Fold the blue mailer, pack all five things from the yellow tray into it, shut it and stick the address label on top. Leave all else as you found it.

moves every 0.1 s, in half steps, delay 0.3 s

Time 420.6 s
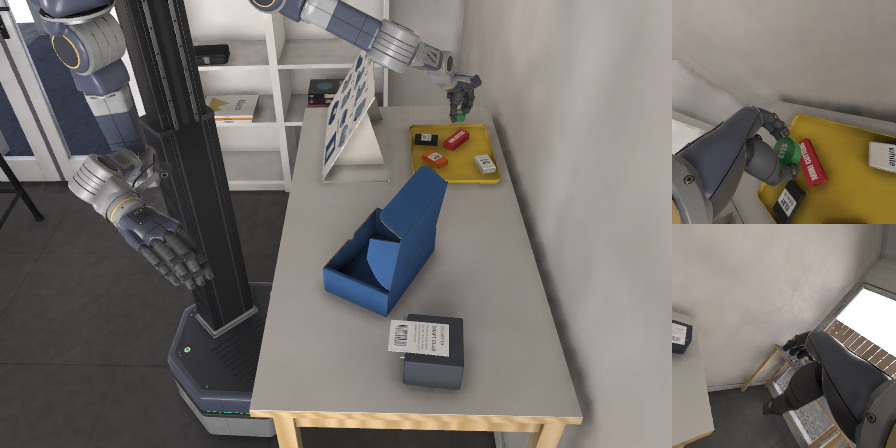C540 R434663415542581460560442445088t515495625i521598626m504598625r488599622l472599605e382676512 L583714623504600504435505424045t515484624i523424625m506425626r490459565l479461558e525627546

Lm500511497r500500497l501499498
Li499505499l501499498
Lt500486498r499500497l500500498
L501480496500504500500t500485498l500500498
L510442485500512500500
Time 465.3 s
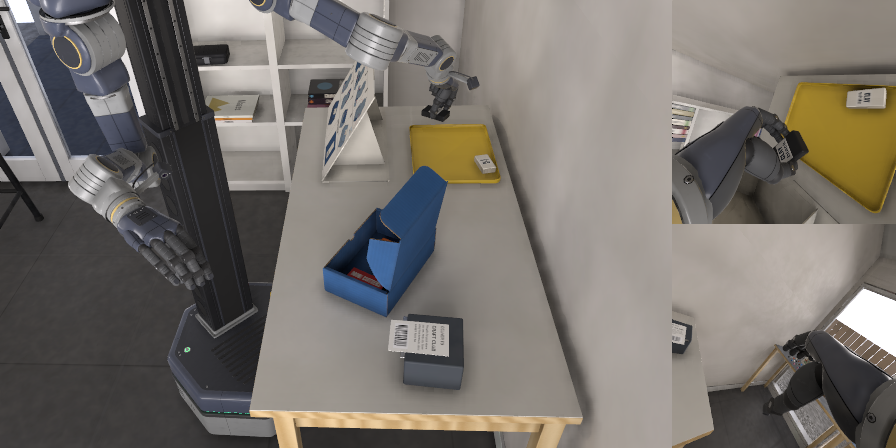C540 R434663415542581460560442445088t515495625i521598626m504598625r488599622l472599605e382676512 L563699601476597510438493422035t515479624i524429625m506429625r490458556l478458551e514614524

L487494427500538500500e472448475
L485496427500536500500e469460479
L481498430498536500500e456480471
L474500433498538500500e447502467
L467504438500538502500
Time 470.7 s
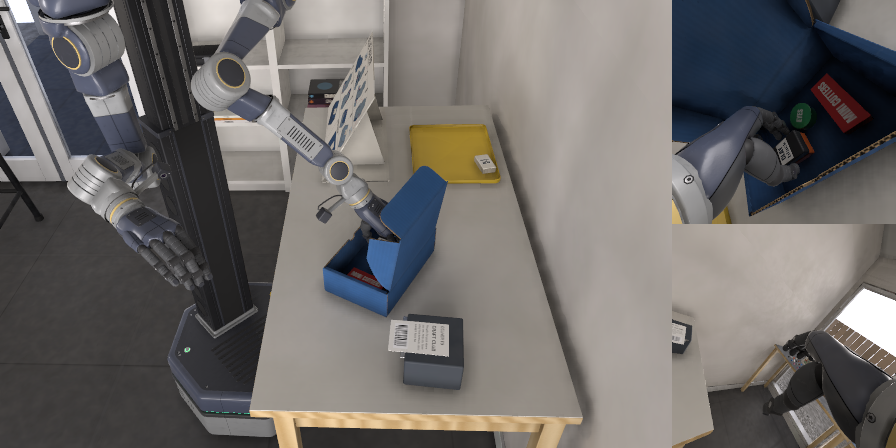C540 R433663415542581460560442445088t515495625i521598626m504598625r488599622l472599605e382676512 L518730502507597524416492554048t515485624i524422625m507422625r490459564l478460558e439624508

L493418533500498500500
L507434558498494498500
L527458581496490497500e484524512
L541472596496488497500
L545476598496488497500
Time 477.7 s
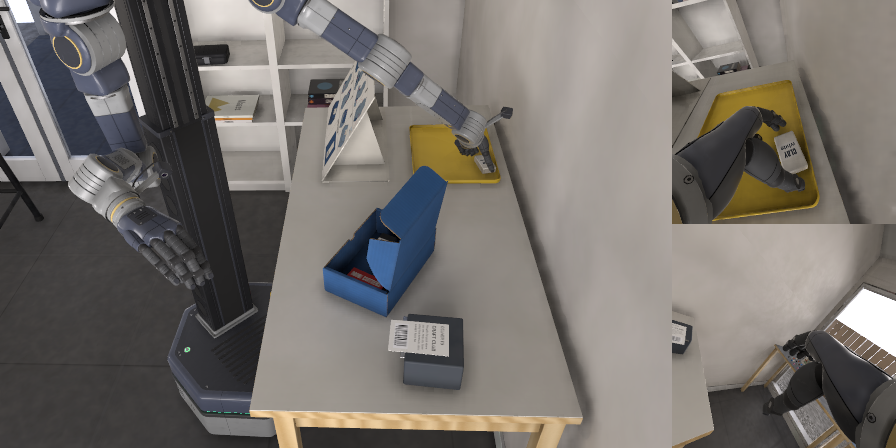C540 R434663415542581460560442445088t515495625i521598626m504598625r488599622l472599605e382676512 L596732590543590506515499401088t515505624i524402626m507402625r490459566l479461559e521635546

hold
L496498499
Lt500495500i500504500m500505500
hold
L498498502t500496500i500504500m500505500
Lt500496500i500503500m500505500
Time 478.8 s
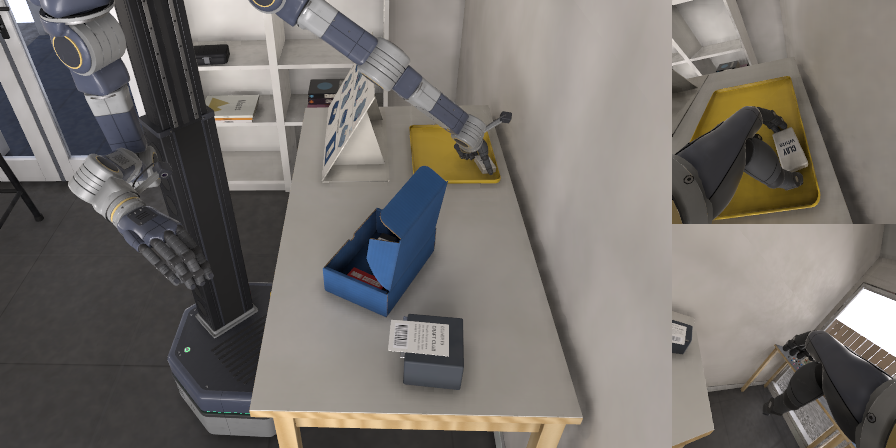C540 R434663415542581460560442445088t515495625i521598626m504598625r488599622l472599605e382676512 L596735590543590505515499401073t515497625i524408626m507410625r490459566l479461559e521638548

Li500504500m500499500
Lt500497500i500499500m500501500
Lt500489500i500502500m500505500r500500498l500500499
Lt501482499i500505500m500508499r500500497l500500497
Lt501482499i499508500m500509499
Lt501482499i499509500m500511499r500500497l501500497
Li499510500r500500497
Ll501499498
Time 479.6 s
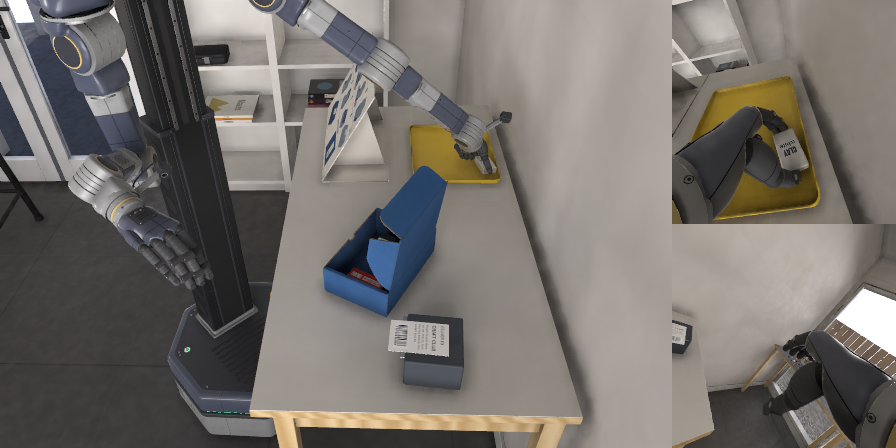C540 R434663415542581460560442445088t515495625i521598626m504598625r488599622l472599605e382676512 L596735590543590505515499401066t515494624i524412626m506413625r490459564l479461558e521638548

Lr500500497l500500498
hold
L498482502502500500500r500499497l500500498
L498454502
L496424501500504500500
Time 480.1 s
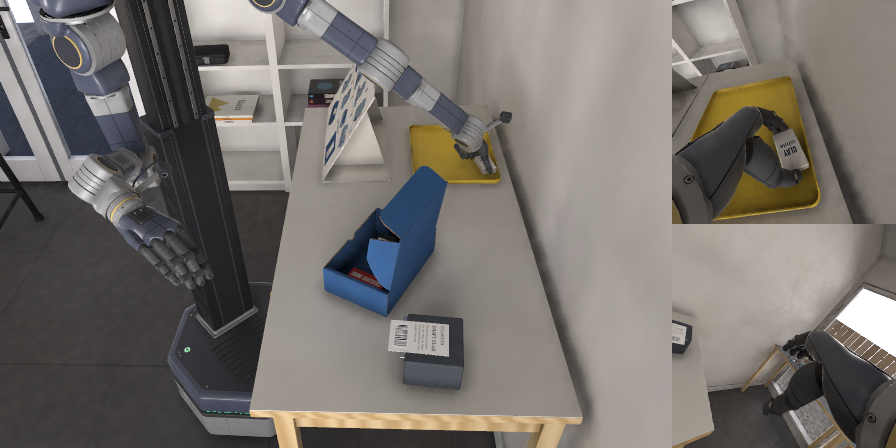C540 R434663415542581460560442445088t515495625i521598626m504598625r488599622l472599605e382676512 L596735590543590505515499401065t515493624i523413626m506414626r490460560l479460554e521638548

L489402504500510500500r499499498l500499499
L485394506502516500500
L481398505504518503500
L478416498504520503500r500499499l500499499
L474440486504524503500
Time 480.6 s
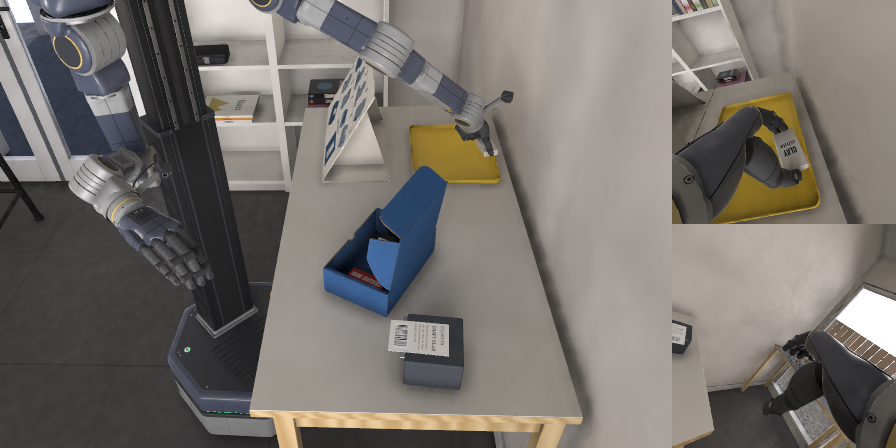C540 R434663415542581460560442445088t515495625i521598626m504598625r488599622l472599605e382676512 L596717590543590504510500400065t515493624i523413626m506414626r490458557l479460552e521625538

L470464473504530503500
L468482462504534503500
L465492456506536503500
L465494456506538503500
L465492456506538503500
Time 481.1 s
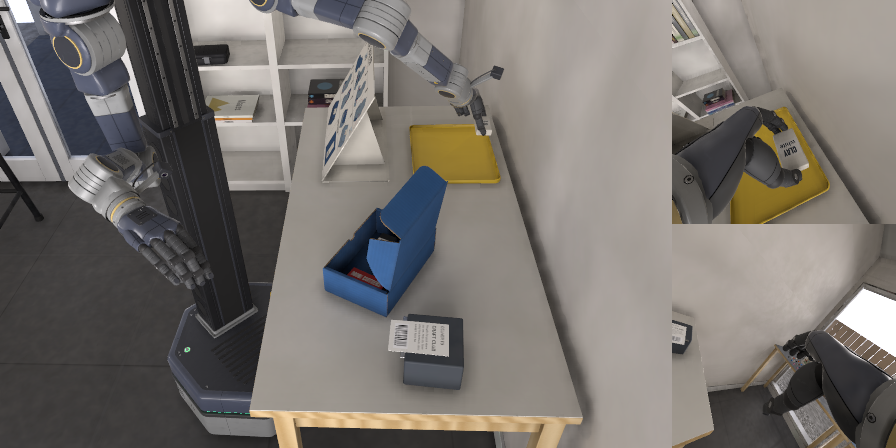C540 R434663415542581460560442445088t515495625i521598626m504598625r488599622l472599605e382676512 L589700586541591496485503401065t515493624i523413626m506414626r490457556l478458551e518605527

L464492458504536503500
L464494458504536503500
L467494456504536503500
L467494456506536503500
L464494458506538503500
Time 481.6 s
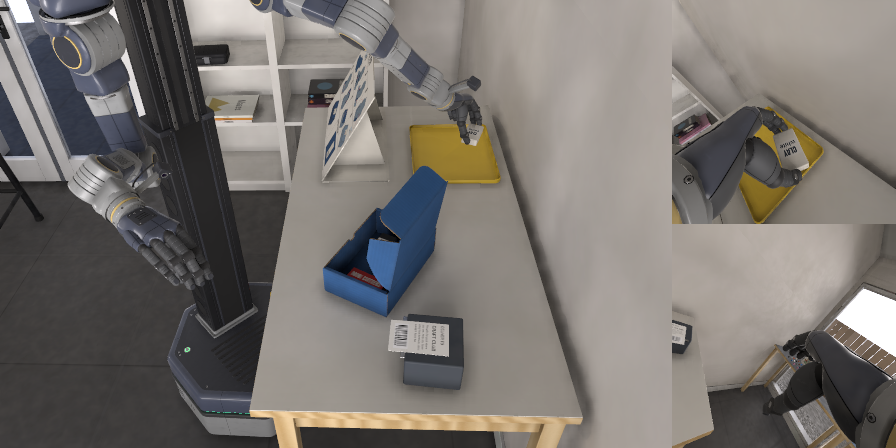C540 R433663415542581460560442445088t515495625i521598626m504598625r488599622l472599605e382676512 L580699573535593487452506413065t515493624i523413626m506414626r490457556l478458551e509601518

L464496460504538503500
L461498463504536503500
L459502467504536503500
L456504469504538503500
L454506472503538505500
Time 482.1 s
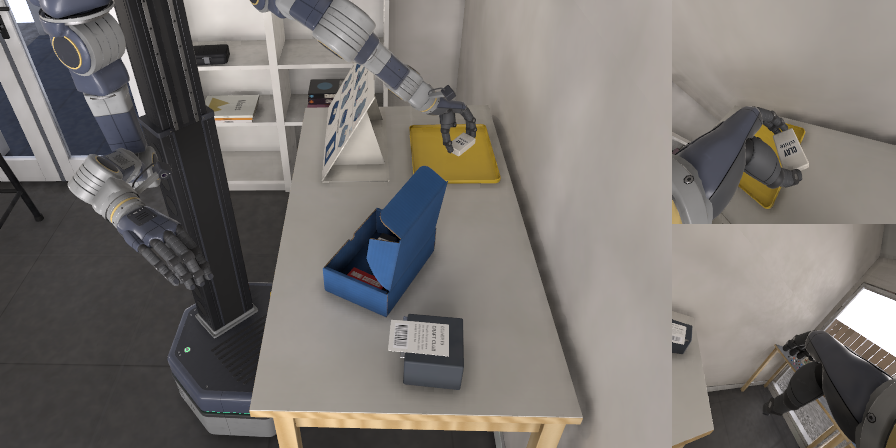C540 R433663415542581460560442445088t515495625i521598626m504598625r488599622l472599605e382676512 L570698561527594480424508435065t515493624i523413626m506414626r490457556l478458551e499602511

L452506474504538503500
L449508476504536503500e467528491
L449510476506536503500e469526493
L451510476506538503500
L451510476503538505500
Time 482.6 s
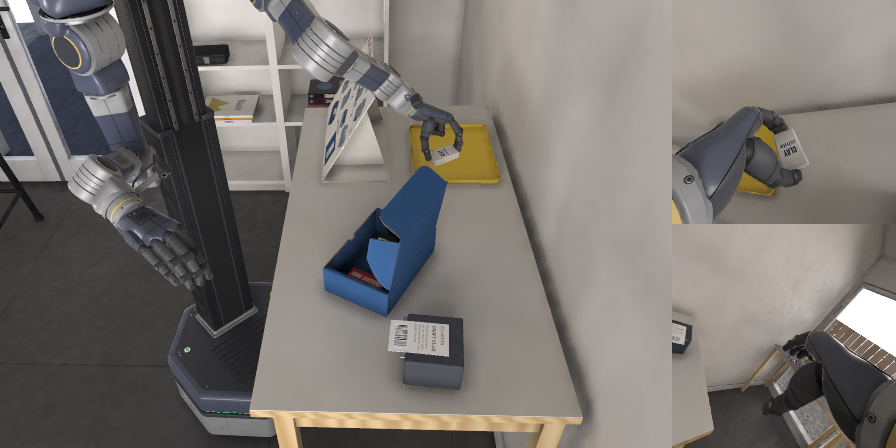C540 R433663415542581460560442445088t515495625i521598626m504598625r488599622l472599605e382676512 L557700552516596477406508466065t515493624i523413626m506414626r490457556l478458551e489609507

L451508476503536505500
L449508476504536503500e468524499
L449510476504538503500e470522499
L451510476503538505500
L452510474503536505500
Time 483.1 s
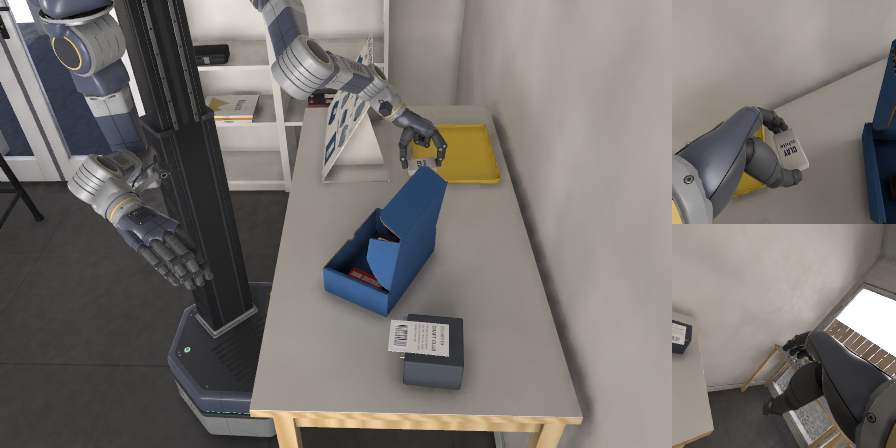C540 R433663415542581460560442445088t515495625i521598626m504598625r488599622l472599605e382676512 L544703545505597478400506501065t515493624i523413626m506414626r490457556l478458551e479617505

L450510472504536503500
L447512461501534504500e462508498
L447512449497528506500e462496496
L446514433493522507500e457484493
L444516420491518507500
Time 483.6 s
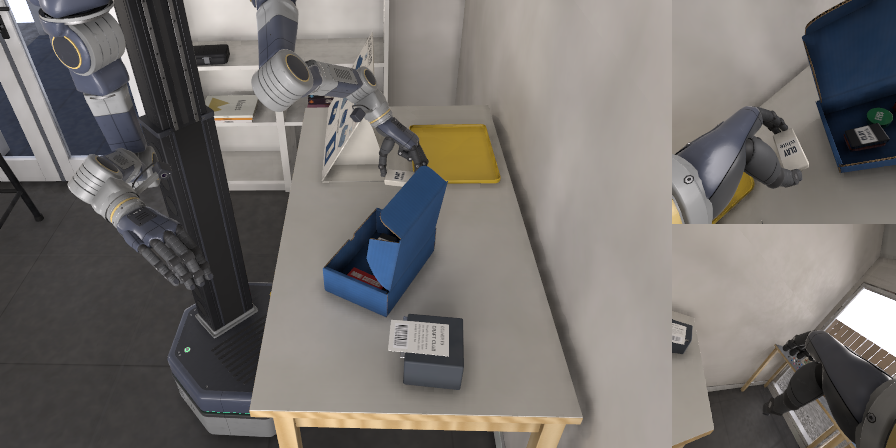C540 R433663415542581460560442445088t515495625i521598626m504598625r488599622l472599605e382676512 L530706537495598482407502536065t515493624i523413626m506414626r490457556l478458551e469623505

L445516414491516509500e431492501
L452514409489512508500e419508511
L461510405489506508500t500482499i500509500m500510498e421508516
L469504402489502508500e428508519
L476500399489500508500e443504517
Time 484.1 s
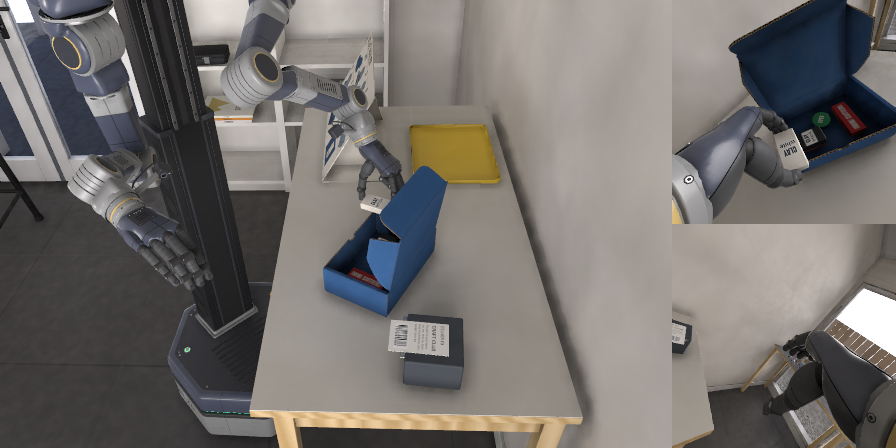C540 R433663415542581460560442445088t515495625i521598626m504598625r488599622l472599605e382676512 L515710516484596477415499553065t515493624i523413626m506414626r490457556l478458551e455621504

L476500399489500508500e457506517
L482512408489500506500
L493536428491500505500
L501556454e505552517
L505568481e504568527
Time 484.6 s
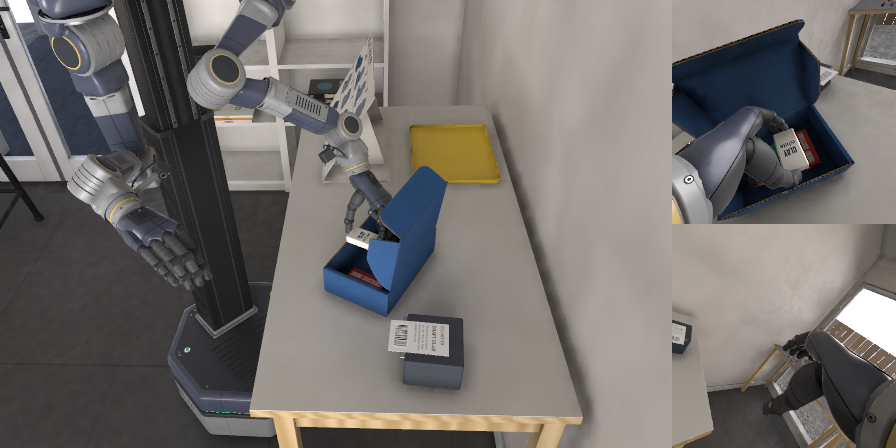C540 R433663415542581460560442445088t515495625i521598626m504598625r488599622l472599605e382676512 L507711487477591467416498554065t515494624i524413626m507414625r490457556l478458551e437623508

L504566499498500500500e510558524
L504552503e514540516
L501532504e511524510
L499512504e503508505
L499504504e502502500
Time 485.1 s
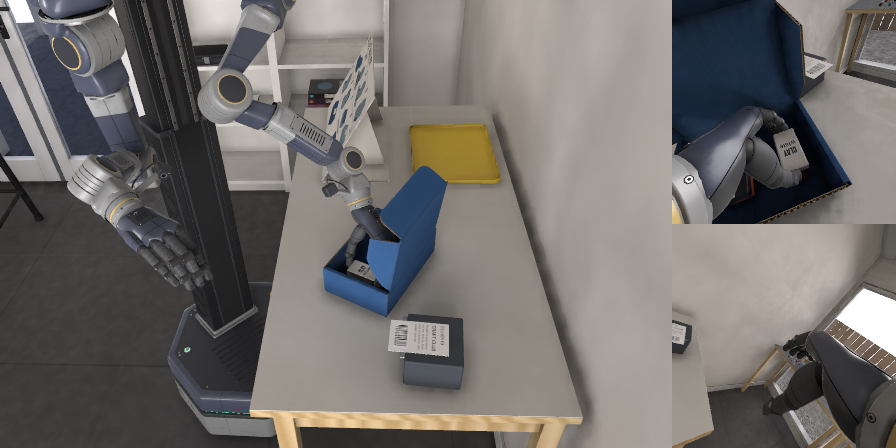C540 R433663415542581460560442445088t515495625i521598626m504598625r488599622l472599605e382676512 L507727478475590464416498555065t515494624i524413626m507414625r490457556l478458551e438635513

hold
hold
Rt500508500i500493500m500492500r500493500l500493503 Lt500491500i500504500m499505500
Rt500511500i500489500m500488500r500489500l500490504 Lt499500500i500500501m500500501
Rt500510500i500490500m500488500r500489500l500489503 Lt500501500i500498500m500498500
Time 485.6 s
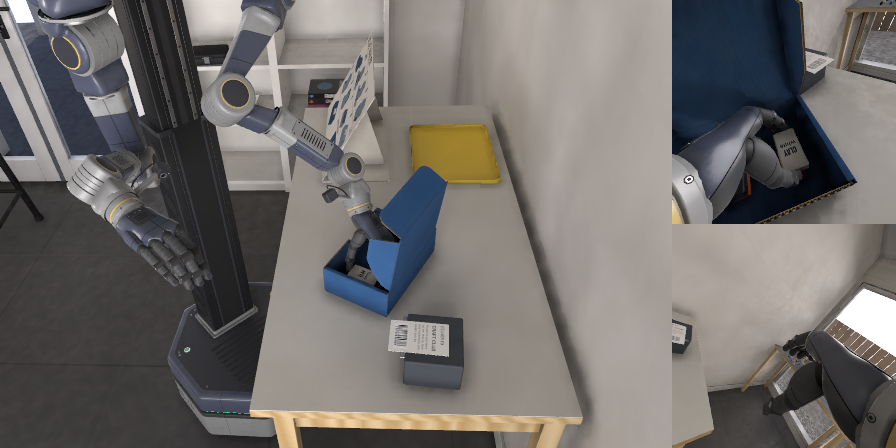C540 R433663415542581460560442445088t515495625i521598626m504598625r488599622l472599605e382676512 L507730478475590463416499554065t515494624i524414626m507414625r490457556l478458551e439637514

Rt500510500i500490500m500488500r500489500l500487501 Lt500502500i500497500m500497500
Rt499510500i500489500m500488500r500489500 Lt500503500i500496500m500496500
Rt500509500i500490500m500488500r500489500l500495498 Lt500506500i500494500m499491501r500501502l500501501
Rt500509500i500495500m500495500r500495499 Lm499490501r500502506l501503503
Rt500508500i500494500m500496500r500495499l500496500 Lm499489500r500501505l501502505
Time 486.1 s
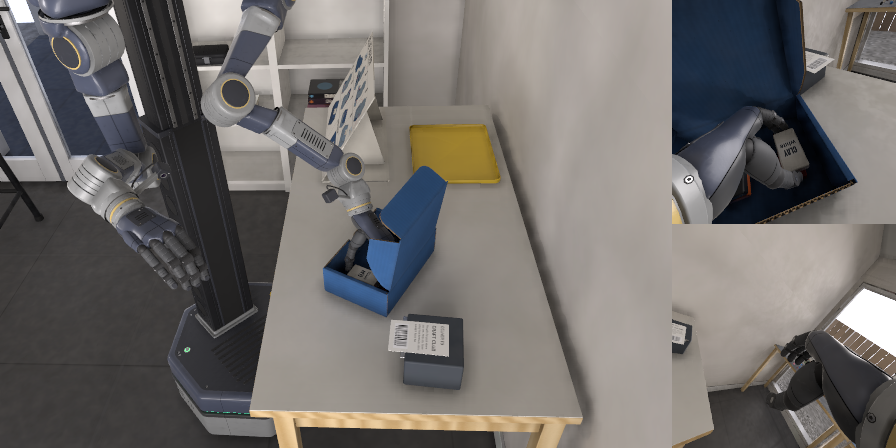C540 R433663415542581460560442445058t515509625i521583626m504582625r488583622l473580611e382676512 L507730478475590463416499554070t515496624i524411626m507413625r490457556l478458551e439638514

Rt500506499i500494499m500497499 Li499499499m498490500r500501503
Rt500502500i500497500m500499500 Lm498492500r500500502l500500502
Rt500501500 Lm499499500r500500502l500500503
Li500499500m500504500r500500502
Lm501505500r500500502l500500503
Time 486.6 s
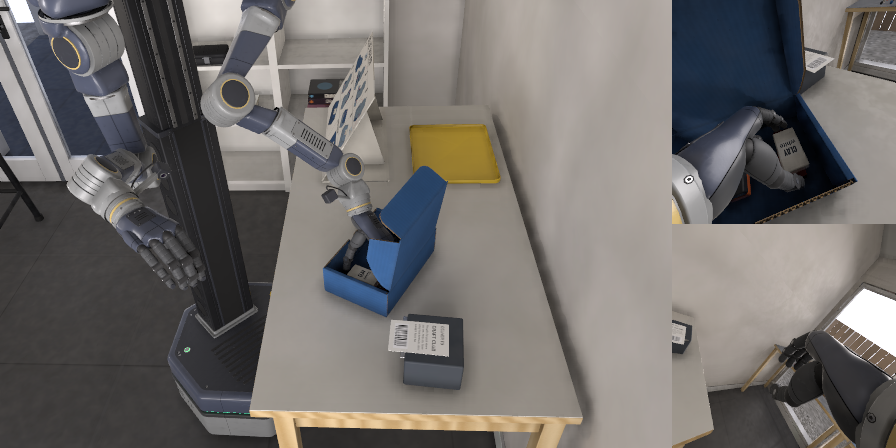C540 R433663415542581460560442445035t515522624i521572625m504572625r488573621l473575609e382676512 L507730478475590464416499554084t515502624i524406626m506401625r490459561l479461556e439638514

Lr500500502
R506500511500498500500 L495488503r500500502
R520504526502496502500 L491468505
R528504537501494504500 L486444510
R530504539501492504500 L479426517r500500501e465448488
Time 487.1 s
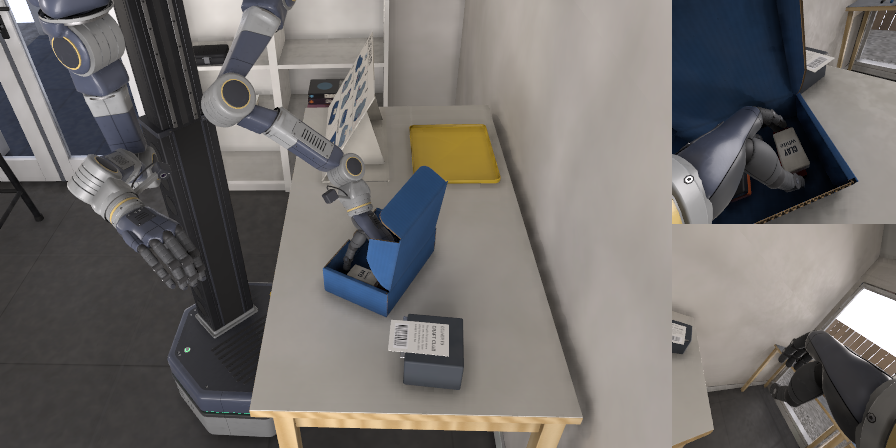C540 R433663415542581460560442445036t515522625i521572626m504572625r488573621l473574609e382676512 L507730478475590464416499554083t515502624i524405625m506404625r490459565l478461559e439638514

R530504539502492502500 L482426534503500496500e467448491
R530506539502492502500 L497442556509500493500e474466498
R530506539503492505500 L512460575513502492500e485490504
R532504540503492505500 L524474589516502490500e495508505
R532504540501492504500 L533484598516500488500e503520507
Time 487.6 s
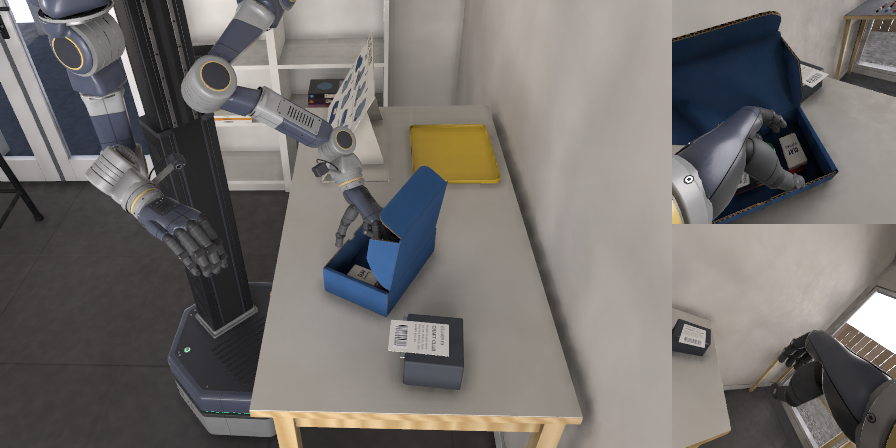C540 R441665424542583465565445448036t515522625i521572626m504572625r488573621l473574609e375676515 L503714484477591465416500554083t515502624i524405625m506405625r490459566l478461559e432627512

R530506539502494502500 L535486599516500488500
R530506539502494502500 L539482595518498487500
R530506539501492504500 L549478587518494487500
R530504539501492504500 L558476580516492486500e533526499
R530504537504492503500 L565476577514490486500e541528496
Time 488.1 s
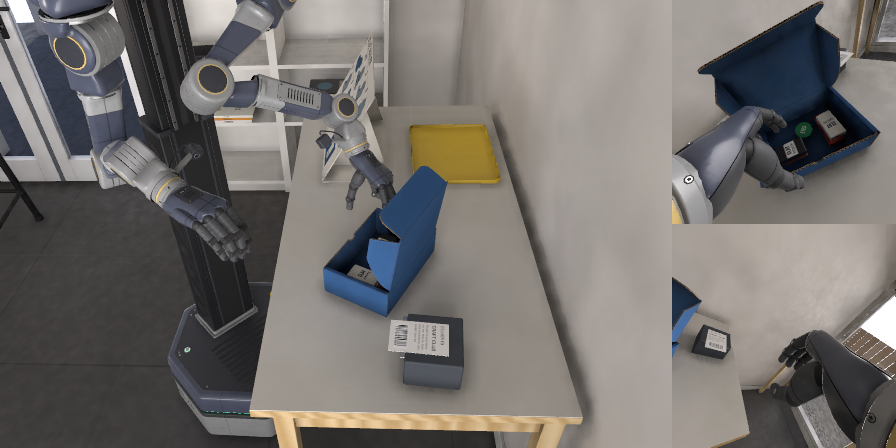C540 R450667435542586470571448452036t515522625i521572626m504572625r488573621l473574609e370675515 L511708509487597480416500554083t515502624i524405625m506405625r490459566l478461559e430630514

R532506538504492503500 L567476578514488486500e547530499
R532506540501492504500 L567474576512488488500e552534502
R530504539501492504500 L567472576508488491500e564536502
R528504539502492502500 L567472578505488493500e576536504
R530506539504492503500 L566472580503486494500e586534510
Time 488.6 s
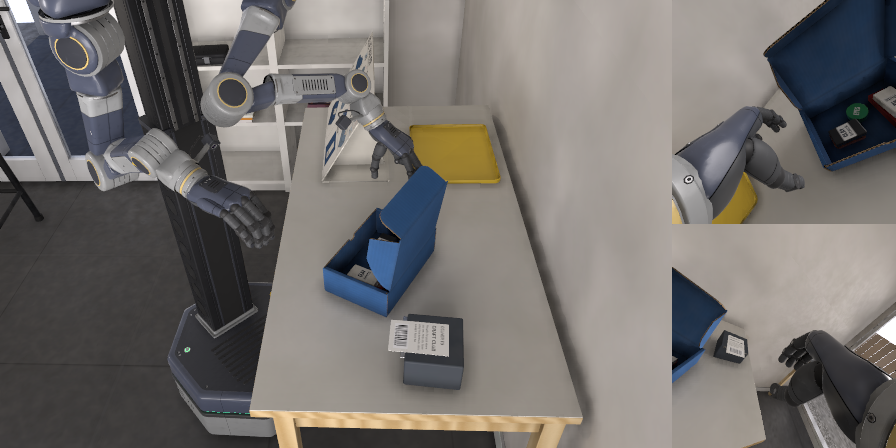C540 R458669445541588474576452456036t515522625i521572626m504572625r488573621l473574609e368675514 L528701531501600494412503547083t515502624i524405625m506405625r490459566l478461559e439638514

R530506539503494505500 L566472580500486498500e593532515
R530504537501494504500 L566472580500486498500e598526522
R530506539502492502500 L564470579500486498500e597520526
R528506539502492502500 L564470579498486498500e599512528
R528506537501492504500 L564470579498486498500e598504532
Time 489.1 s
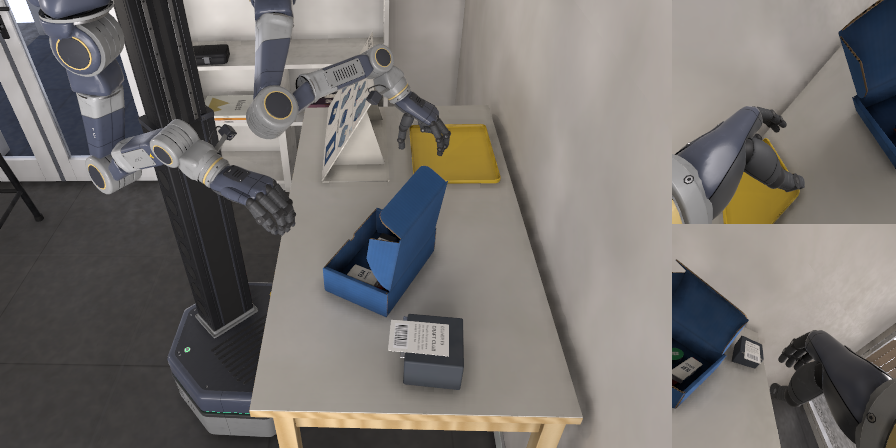C540 R466670455539590479580456460036t515522625i521572626m504572625r488573621l473574609e370675513 L547694552505600498407506536083t515502624i524405625m506405625r490459566l478461559e460647517

R528506537503492505500 L564470579500486498500e596494534
R528506537504492503500 L564470579500486498500e594486535
R528506537502492502500 L564470579499484496500e589482539
R530504537501494504500 L564470579501484496500e584476544
R537500534503496505500 L564470579500486498500e580472547
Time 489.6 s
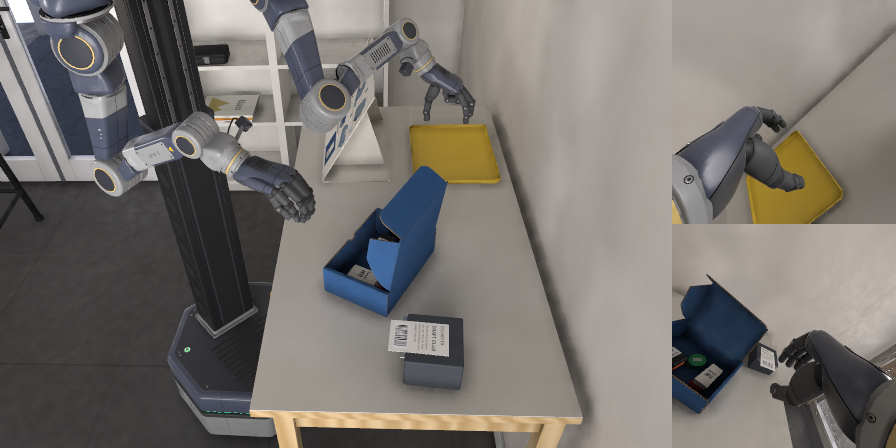C540 R475672465537591484585460465036t515522625i521572626m504572625r488573621l473574609e373675511 L565686574506600498403506523083t515502624i524405625m506405625r490459566l478461559e488649525

R552494529503500505500 L564470579500486498500e573468550
R569486521503504505500 L549476563501488496500e553476539
R587476514503508507500 L522486528
R596472509503512509500e621478493 L501496504
R598468508505514509500e618464495
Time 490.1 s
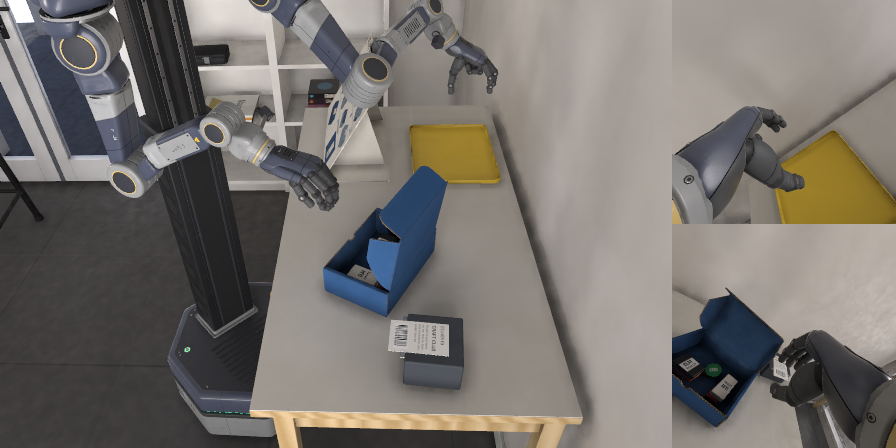C540 R487673474534593487587464467036t515522625i521572626m504572625r488573621l473574609e382676510 L583678595508600499401508510083t515502624i524405625m506405625r490459566l478461559e511642538

R599472504503514507500e613456500
R601476504503512507500e605450505
R596492497505514507500
R592516484505514507500
R572540479503512507500
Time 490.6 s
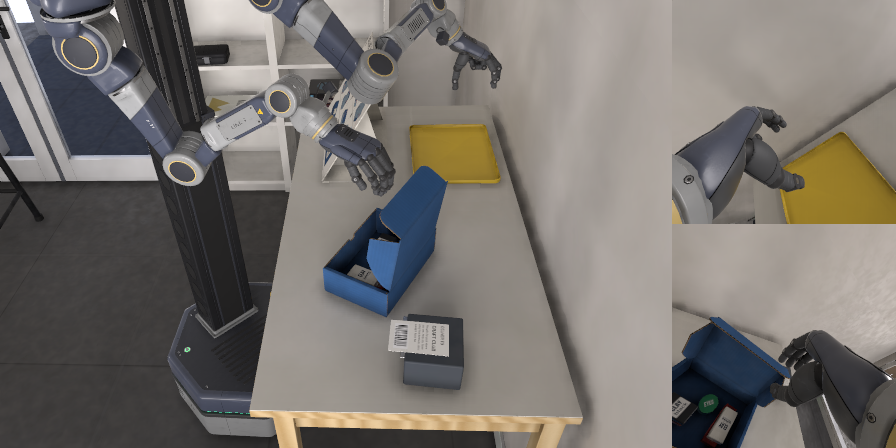C540 R514666477524596487586472456036t515522625i521572626m504572625r488573621l473574609e413669510 L585678597509600499401509509083t515502624i524405625m506405625r490459566l478461559e514641540

R539560484
R511572492500502500500
R496578497500502498500
R487572506501500496500
R473568514497500495500t500496501
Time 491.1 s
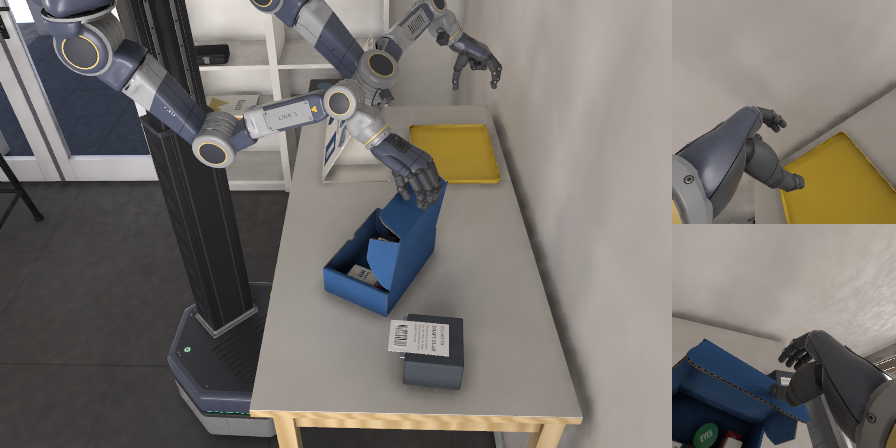C540 R533675473517598488583479447035t515522625i521572626m504572625r488573621l473574609e431657509 L585678597509600499401509509083t515502624i524405625m506405625r490459566l478461559e514641540

R462554522493500491500t500494501
R449530530492500487500
R437520537488500484500t500497500
R435518538485500479500
R437524539485500477500
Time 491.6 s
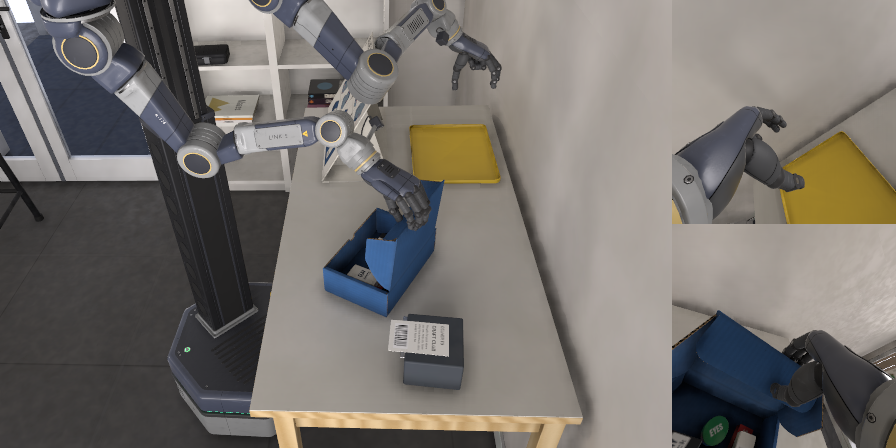C540 R528689477522596485581473448036t515522625i521572626m504572625r488573621l473575609e422664510 L585678597509600499401509509083t515502624i524405625m506405625r490459566l478461559e514641540

R439530537487500478500m500499500
R453526527491500482500r499499501
R476514512t500501500i500498499
R491504503498500498500t500502500m500498499r500498500
Rt500503500
